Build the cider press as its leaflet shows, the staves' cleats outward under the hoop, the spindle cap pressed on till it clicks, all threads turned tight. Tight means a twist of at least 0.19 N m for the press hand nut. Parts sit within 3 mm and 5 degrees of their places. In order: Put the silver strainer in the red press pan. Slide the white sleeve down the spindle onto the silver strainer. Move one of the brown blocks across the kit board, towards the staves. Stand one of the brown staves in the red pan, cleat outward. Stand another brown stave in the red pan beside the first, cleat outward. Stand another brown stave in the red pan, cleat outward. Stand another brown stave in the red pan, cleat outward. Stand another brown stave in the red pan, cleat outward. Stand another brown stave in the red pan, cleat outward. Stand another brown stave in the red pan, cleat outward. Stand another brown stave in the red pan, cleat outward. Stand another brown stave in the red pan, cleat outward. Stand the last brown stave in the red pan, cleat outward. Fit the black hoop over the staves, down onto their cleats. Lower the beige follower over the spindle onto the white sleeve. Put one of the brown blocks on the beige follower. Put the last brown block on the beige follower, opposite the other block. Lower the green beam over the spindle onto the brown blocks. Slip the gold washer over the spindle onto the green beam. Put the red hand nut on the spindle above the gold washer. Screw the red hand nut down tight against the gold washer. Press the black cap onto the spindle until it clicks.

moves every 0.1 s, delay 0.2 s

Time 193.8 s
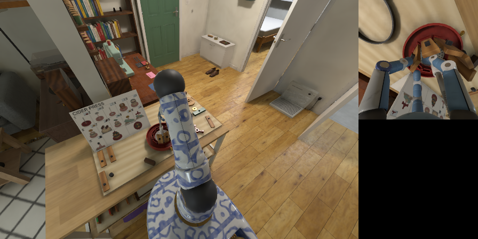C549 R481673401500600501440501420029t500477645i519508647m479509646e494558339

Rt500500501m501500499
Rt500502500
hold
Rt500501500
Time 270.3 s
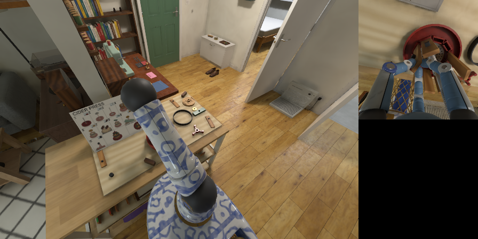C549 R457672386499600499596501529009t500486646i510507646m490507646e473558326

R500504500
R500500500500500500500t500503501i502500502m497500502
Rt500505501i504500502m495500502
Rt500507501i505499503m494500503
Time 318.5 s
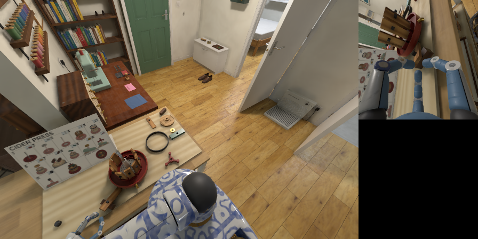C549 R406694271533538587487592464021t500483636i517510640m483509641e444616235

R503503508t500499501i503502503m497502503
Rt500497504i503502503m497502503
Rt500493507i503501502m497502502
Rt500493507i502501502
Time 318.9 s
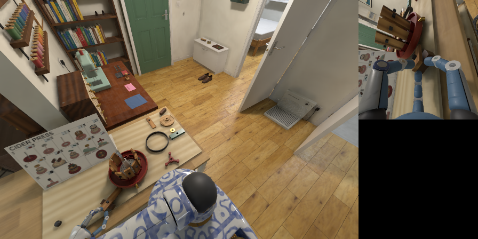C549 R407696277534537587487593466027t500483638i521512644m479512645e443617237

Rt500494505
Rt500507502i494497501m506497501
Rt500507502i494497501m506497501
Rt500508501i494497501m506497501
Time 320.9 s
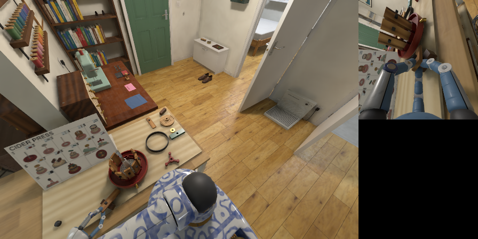C549 R406691274533537587487593465010t500487647i510507646m489507646e444612235

R490472517493500500500
R486477533489499500500
R482479546485499501500
R480478554482499502500
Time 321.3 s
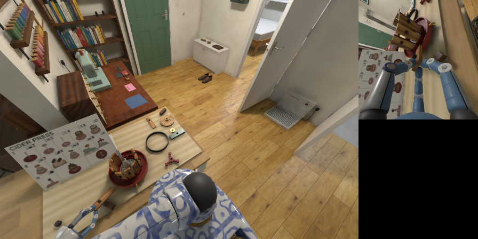C549 R403679276533542584487591460010t500487647i510507646m489507646e444601237

R478478557481498502500
R478478558481498502500
R478478558481498503500
R479478558481497503500
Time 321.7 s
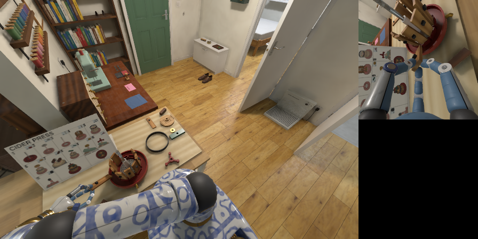C549 R394670300530565570486575436010t500487647i510507646m489507646e441581259

R481478558481497503500
R486478560480496504500
R495480559479496505500
R510482556478496505500e519482554
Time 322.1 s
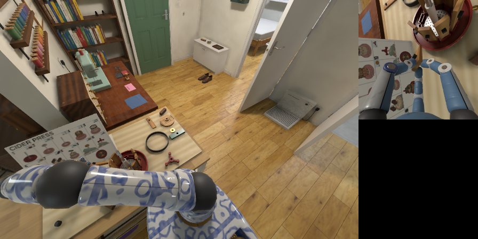C549 R385662324526583550486554417010t500487647i510507646m489507646e442574283

R524486550477496505500e525479550
R539491542478496505500
R551494536479496505500
R558497529480496505500
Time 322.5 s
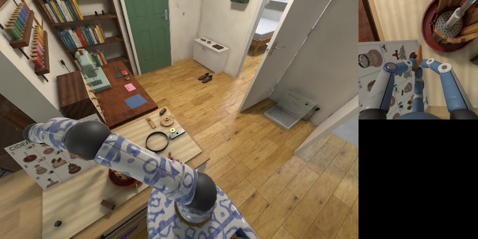C549 R389656343519595525488528405010t500487647i510507646m489507646e448568299

R558498524481496505500
R551500520483497504500
R541503516485497503500
R527510512486498500500
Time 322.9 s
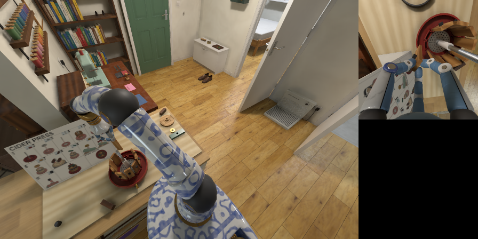C549 R414655356509599495494495400010t500487647i510507646m489507646e469556319

R514517508486498498500
R503522505487498496500
R499522503489499496500
R498513501
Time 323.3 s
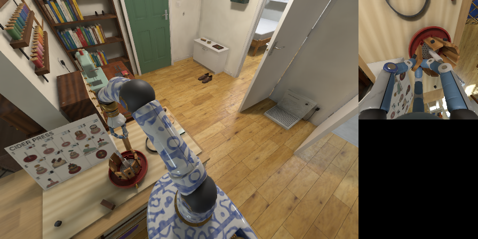C549 R423659360509597477497478403010t500487647i510507646m489507646e472560327

R499504499498500499500
R500500499
hold
hold
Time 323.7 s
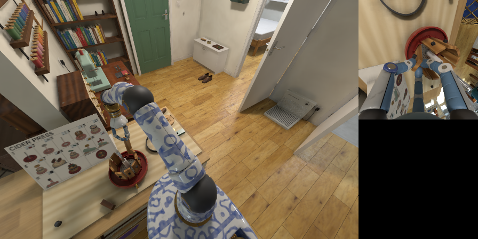C549 R423664360513594468497468405010t500487647i510507646m489507646e469569332

hold
hold
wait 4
R499503499497498500500
R498506498495496499500
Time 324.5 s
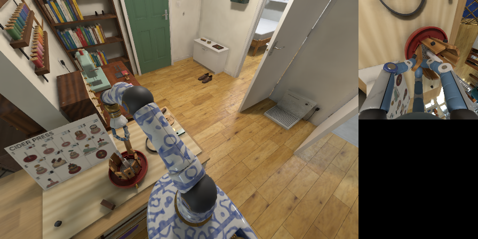C549 R423664360513594468497468405010t500487647i510507646m489507646e469569332

R498508498496497499500
R499507497
R500506498
R500505499
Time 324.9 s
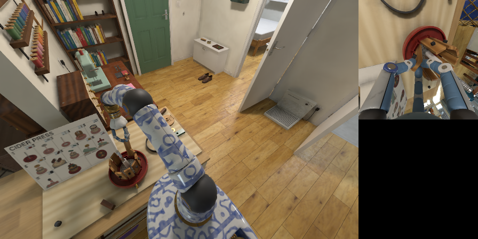C549 R422667359515592463500463407010t500487647i510507646m489507646e468573334

R500504502
R500502503
R498501504
R496501502501500500500
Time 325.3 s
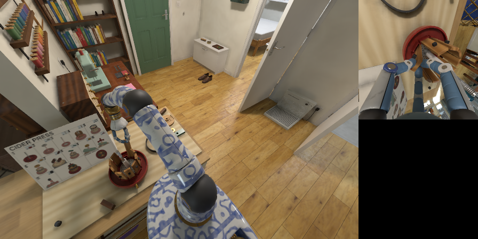C549 R422669360515592463500463407010t500487647i510507646m489507646e467574335

R499499494507501501500
R503497486513501503500e504464474
R506495480517501505500
R507496479518502506500
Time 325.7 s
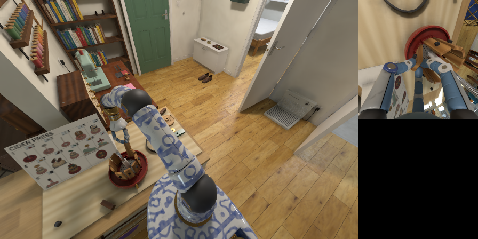C549 R422669358513595472500472404010t500487647i510507646m489507646e467568330

R507498480517501506500
R506499481516501505500
R505501485513500504500
R504502489508500503500
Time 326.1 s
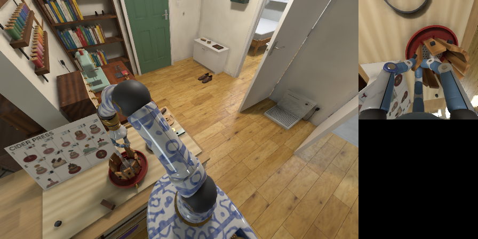C549 R425669350504600496499497400010t500487647i510507646m489507646e471553316

R502501494504500502500
hold
R500500500
hold
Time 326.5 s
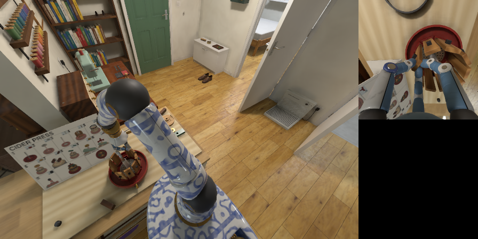C549 R426669348501600505499505400010t500487647i510507646m489507646e472549311

hold
R500502499
R500504498499500500500
R501505498498500500500
R501505499498500500500
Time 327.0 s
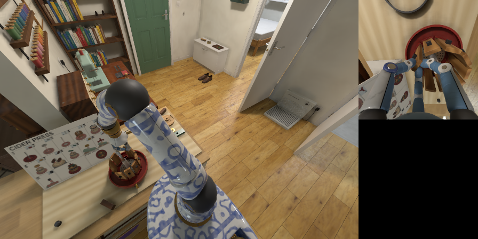C549 R426670347501600504499504400010t500487647i510507646m489507646e472550311

R501505499498500500500
R500506499498500500500
R500505500498500500500
R500504500
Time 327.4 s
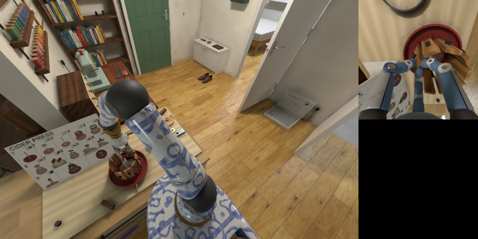C549 R426672347501600501499501400010t500487647i510508646m489507646e471551313

R500500500500500500500t500503500i504498502m498499501
Ri506497503m497499502
Rt500505499i507496503m497498502
Rt500508497i506495501m497496501
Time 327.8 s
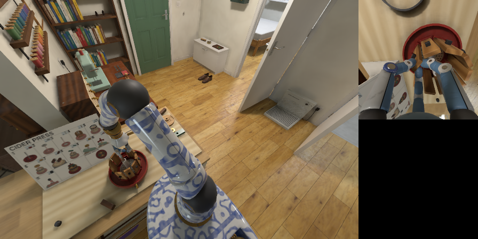C549 R426672347501600501499501400013t500486648i512508647m488508647e471551314

Rt500510496i503493499m499495499
Rt500511494i501492497m500494497
Rt500494498i506495499m496497499
Ri507496500m494497500
Rt500494498i508498501m493499502
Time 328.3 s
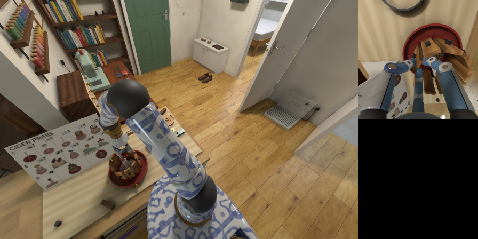C549 R426673347501600501499501400015t500485647i515507648m487508647e471551314

Rt500493497i504503502m495503503
Rt500490499i498505501m501503501
Rt500492501i496504499m503503499
Rt500497502i496502498
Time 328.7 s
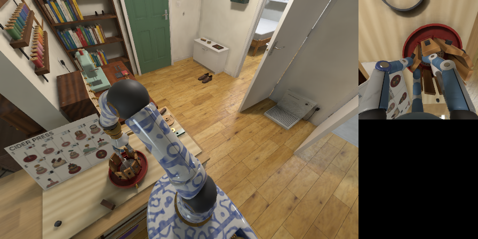C549 R426673347501600501499501400030t500475644i521508649m480508649e471551314

Rt500501502m502501498
Rt500502501i500501499
Rm500500499
Rt500501500
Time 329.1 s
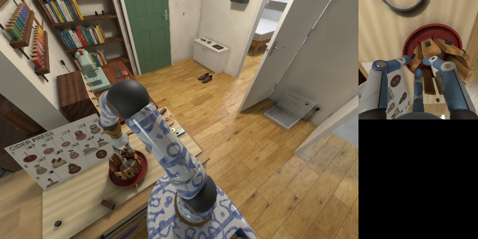C549 R426673347501600501499501400028t500473647i517510647m484510647e471551314

hold
hold
R501498500t500497500i503502500m500500499
R501488500t500488494i515509493m498501486
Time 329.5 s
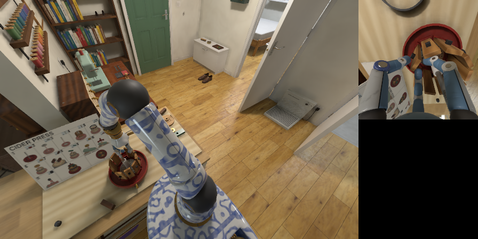C549 R426673347501600501499501400028t500473647i518510647m484509647e471551314

R500479501500501500500t500493490i509506486
R501478504500504500500t500499487
R501484508500509500500t500507491i498499492
R503491516501517501500i493496497
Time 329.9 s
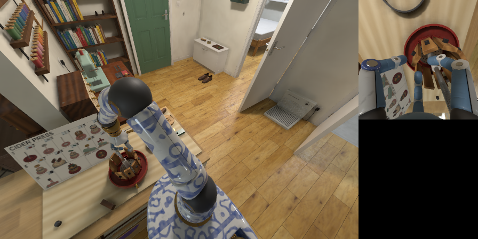C549 R426667347501600501498501400040t500466639i526515637m484510634e473549313

R504497522501524501500t500505499i495497499
R505500527501530501500t500505500i496497500
R505501529501533502500t500505500i496497500
R505501530502534502500t500503500i500499500m501500500
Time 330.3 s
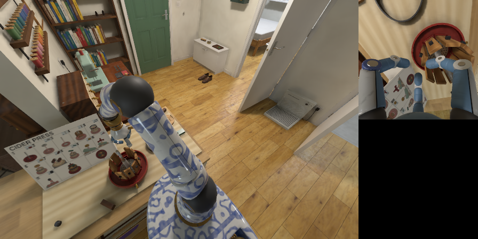C549 R427664354500600502470502405032t500473633i521513632m482510633e475548313

R505502530502533502500t500504499i497498498m504498498
R505504529501533503500t500501500i499499500m500500499
R505505529501534503500t500501499i497498499m502499499
R505507529501534503500t500504498i493497497m505497497e490512506
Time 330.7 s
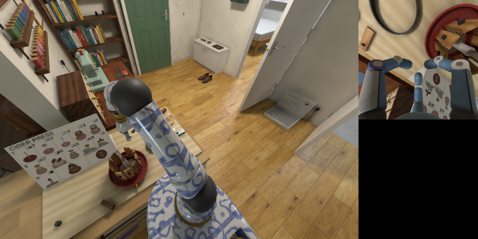C549 R429664367499600504428502431026t500478632i519511632m484510632e473552316

R504510527501533503500t500501500i500500501m498501501
R504512527501533503500
R505513527501533503500i503502502m496502502
R505514527501533504500t500499501
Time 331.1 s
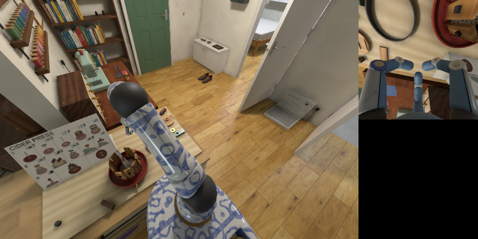C549 R431669380497600506402498479023t500480632i517509632m484510632e468559321

R505514526501533504500
R505514526500534504500
R505515526500534504500
R505515527500533505500
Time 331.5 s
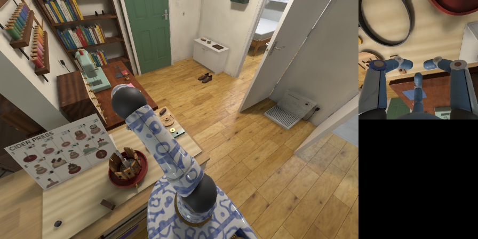C549 R433674390496600508403494522025t500479633i518510633m482510632e465564325

R504515526500533505500
R505515526500533505500
R504515526500533505500
R505514526500533505500
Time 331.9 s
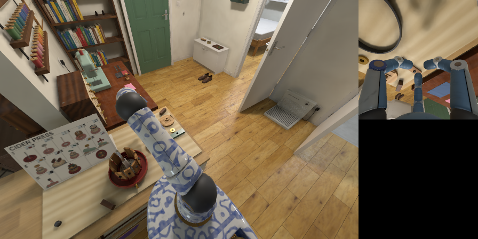C549 R435681403494599510430489570025t500479633i518511633m482510632e463576332

R505514526500533506500e497525512
R505515526500533506500
R504515527499534506500
R504515526499533506500
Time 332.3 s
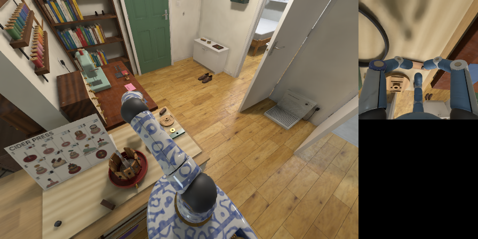C549 R437686413492599512466486593025t500479633i518511633m482510632e462584336

R505514526499532506500
R505514525499532506500
R505513524499530506500
R503510519500523505500
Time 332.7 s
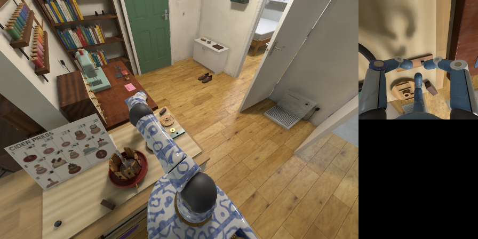C549 R439693425491599514521488597025t500479633i518511633m482510632e465600344

R502507513500516504500
R501503507500508502500
R500501502
hold
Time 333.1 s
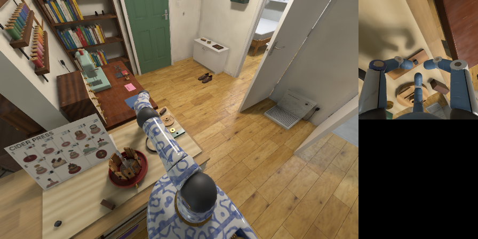C549 R439697431490598516545491589025t500479633i518511633m482510632e468608348

hold
hold
hold
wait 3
R502506500
